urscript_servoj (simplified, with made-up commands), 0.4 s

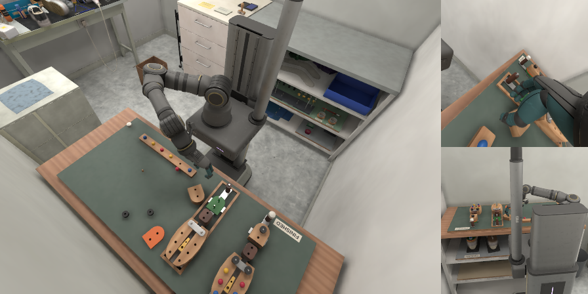R joints 66 84 103 128 -59 63 -29, 346 149 87, -2 1 -100, 0 100 1, 36, tips 13 15 104, 18 64 105, 4 64 105. Torso joints 524. Base. Camera 630 386 773, -49 -30 -82, -59 80 7
servoj([1.1439, 1.4576, 1.7969, 2.2376, -1.0246, 1.0977, -0.5065])
rq_move(141)
set_thumb([0.013, 0.015, 0.104])
set_index([0.018, 0.064, 0.105])
set_middle([0.004, 0.064, 0.105])
set_torso([0.524])
set_base([0.000, 0.000, 0.0000])

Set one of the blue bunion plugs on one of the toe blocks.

servoj([1.3209, 1.5399, 1.7470, 2.2455, -1.0376, 1.1716, -0.6936])
set_middle([0.004, 0.063, 0.105])
